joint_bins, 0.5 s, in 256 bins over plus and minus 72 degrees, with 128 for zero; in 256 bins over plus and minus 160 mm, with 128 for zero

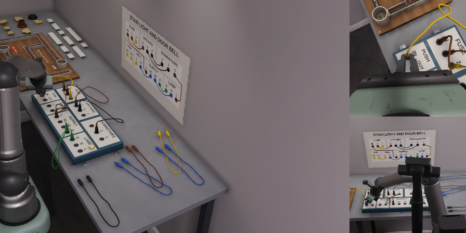R joints -59 9 -2 114 16 26 -25, 312 464 63, 19 51 -84, 94 -35 0, 11. Torso joints 342. Base. Camera -151 -1177 1168, 49 64 -59, 83 -55 9

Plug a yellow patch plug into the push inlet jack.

128 127 128 127 127 130 129 0 128 128 128 128
